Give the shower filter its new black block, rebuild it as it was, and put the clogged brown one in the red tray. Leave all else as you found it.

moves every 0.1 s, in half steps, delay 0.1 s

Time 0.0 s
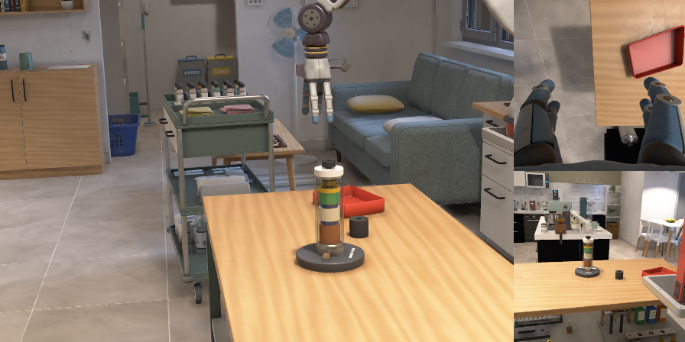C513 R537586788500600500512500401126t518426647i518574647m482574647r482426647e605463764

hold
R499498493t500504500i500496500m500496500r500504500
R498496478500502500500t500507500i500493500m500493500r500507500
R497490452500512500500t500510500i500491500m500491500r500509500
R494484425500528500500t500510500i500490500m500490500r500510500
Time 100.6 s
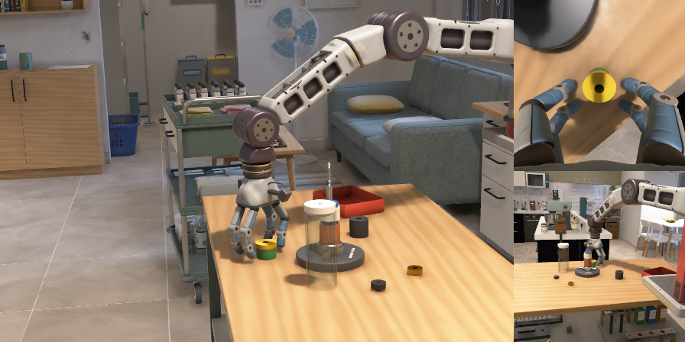C513 R497633660500600500430500429069t519457646i518543647m482540646r482460646e573529696

R502458501500502500500t500492500i500508500m500509500r500490500
R500432500t500490500i500511500m500511500r500489500
R506408497501508503500t500490500i500510500m500511500r500490500
R514394492504516505500t500495500i500506500
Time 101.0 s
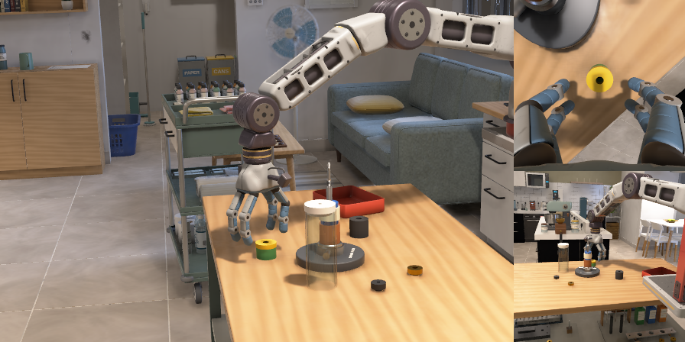C513 R497621660499600500428500431092t519446647i518553647m482552647r482448647e575519697

R524386486508524507500
R530386483510528506500m500501500
R540386479510530506500r500499500
R546390476510530506500
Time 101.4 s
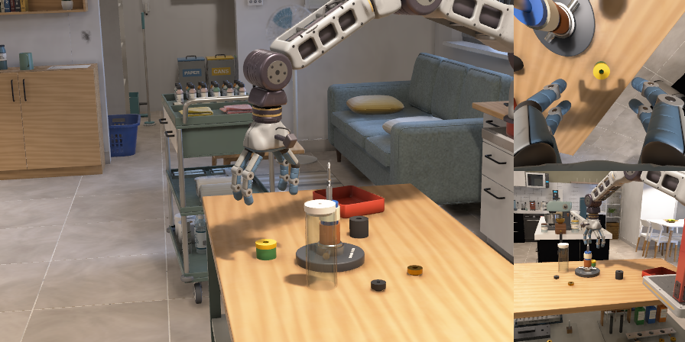C513 R503598657495600507417500445095t519444647i518556647m482556647r482445647e583501695

R554396471510530506500
R561402466511530504500
R572414463511530501500
R581428459511528501500
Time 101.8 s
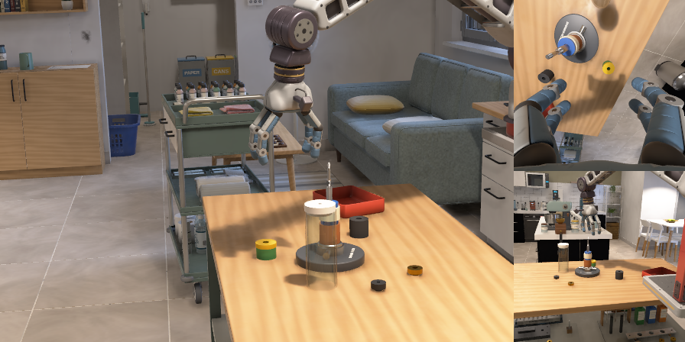C513 R515578650494599515407500463095t519444647i518556647m482556647r482445647e594488691

R582452461510526503500
R575480465508522502500
R560510472506516501500
R541536480504512500500
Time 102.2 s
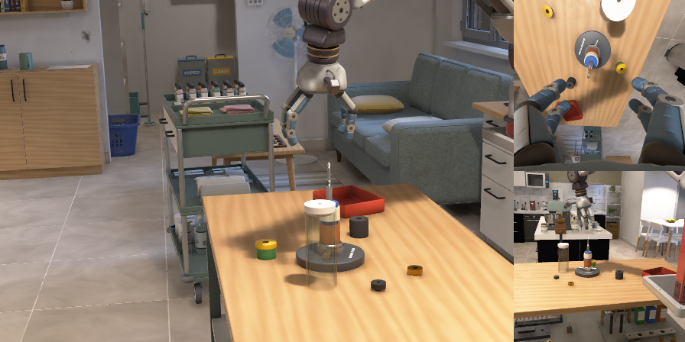C513 R530573643495598521402499478095t519444647i518556647m482556647r482445647e602481687

R526544487503508499500
R512540495
R503524499501500498500
R500514500
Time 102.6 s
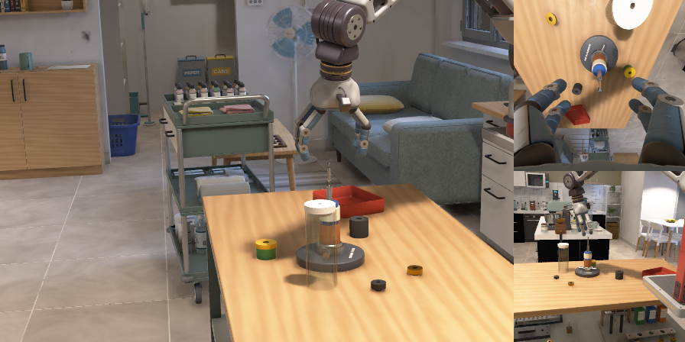C513 R533580642496597523402500482095t519444647i518556647m482556647r482445647e602483684

hold
R500502500
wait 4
R500510500t499504500i500498500m500496500r500504500
R500522500t499507500i500494500m500493500r500507500
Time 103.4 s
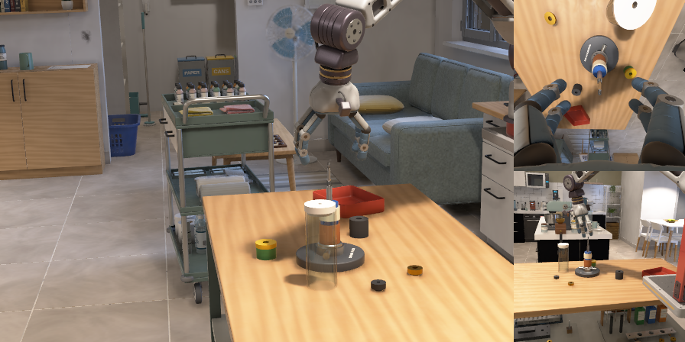C513 R533581642496597523402500481095t519445647i518556647m482555647r482445647e602484684

R500544500t500510500i500491500m500490500r500510500
R500562500t500509500i500489500m500489500r500511500
R500584500t500507500i500489500m500489500r500511500
R500596500t500505500i500489500m500489500r500512500
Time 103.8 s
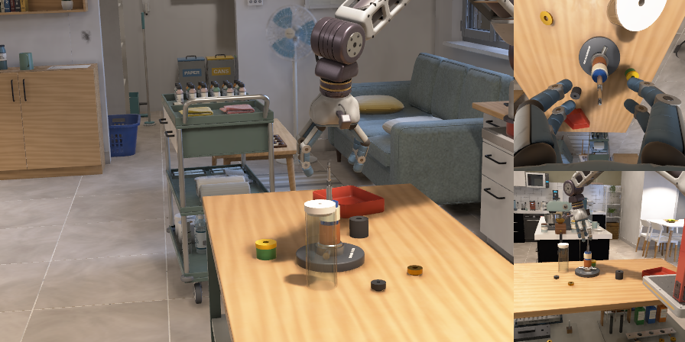C513 R533591642496597523402501482074t518456647i518545647m482544647r482456647e600489682

R500592500t500505500i500489500m500488500r500512500
R500578500t500506500i500489500m500488500r500512500
R500554500t500508500i500488500m500488500r500512500
R500534500t500509500i500488500m500488500r500512500
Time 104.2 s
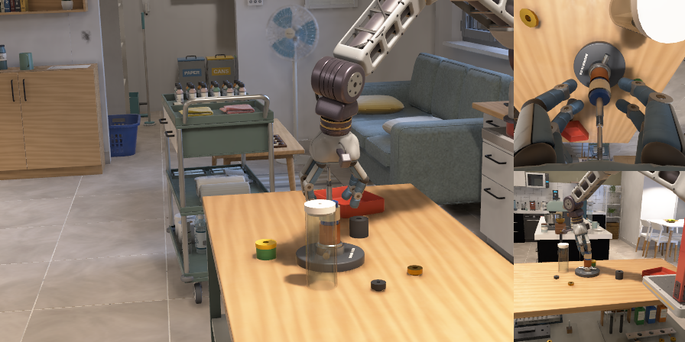C513 R533608642496597523402501482054t518462647i518532647m482530647r482470647e596497679

R500514500t500510500i500488500m500488500r500511500
R500506500t500511500i500488500m500501500r500499500
Rt500511500i500494499m500501499
Rt500511500i500495499
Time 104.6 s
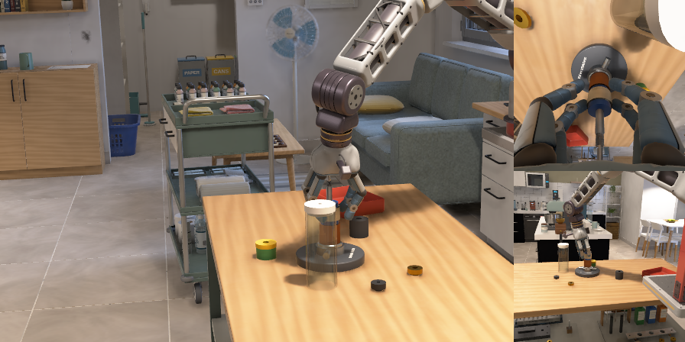C513 R533611642496597523402500482027t518475647i518518647m482526647r482474647e596498679

Rt500500499i500496498m500492498r500508498
Rt500501498i500492497m500487497r500513497
Rt500503497i500488495m500483495r500517495
hold
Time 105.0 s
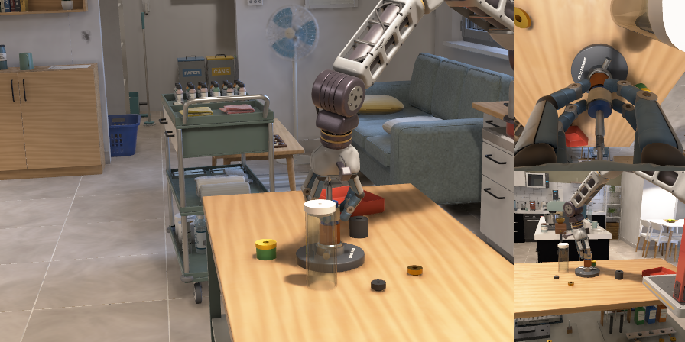C513 R533611642496597523402500481015t518481645i518512644m482525646r482475647e596498679

Rt500503499i500494498m500484496
Ri500498500
hold
hold
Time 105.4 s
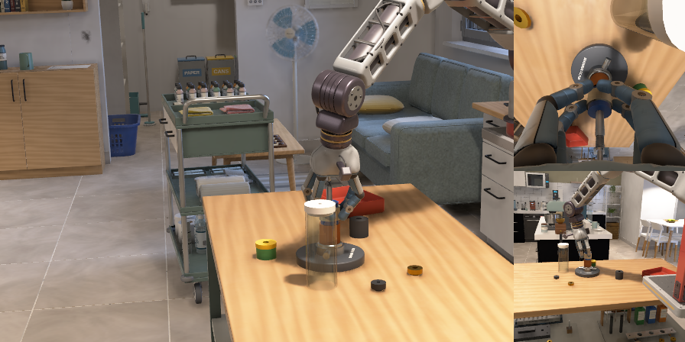C513 R533611642496597523402500481003t518485644i518504642m482525647r482475647e596498679

hold
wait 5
R500492500
R500482500
R500462500
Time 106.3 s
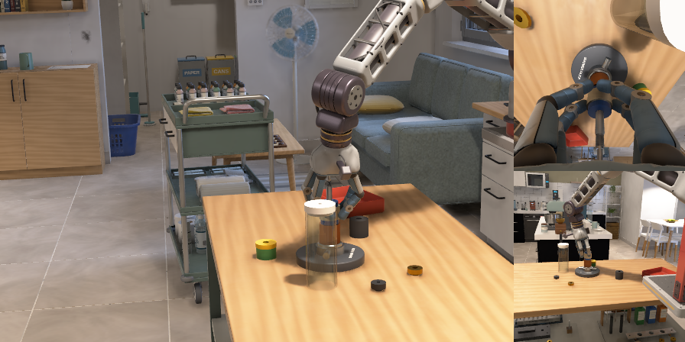C513 R533609642496597523402500481003t518485644i518504642m482525647r482475647e596497679

R500446500
R500428500
R500422500
R500418500
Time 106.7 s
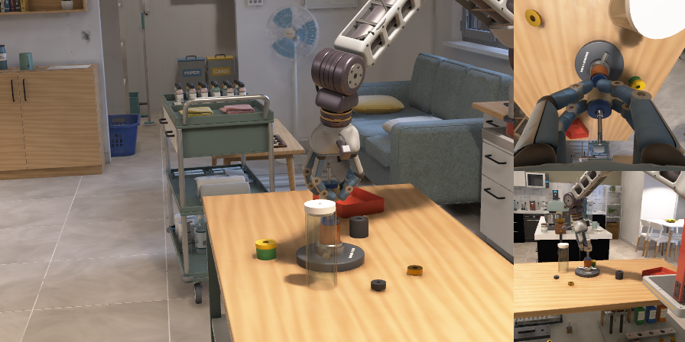C513 R533597642496597523402500481003t518485644i518504642m482525647r482475647e599490682

R500420500
R500426500
R500434500
R506450501
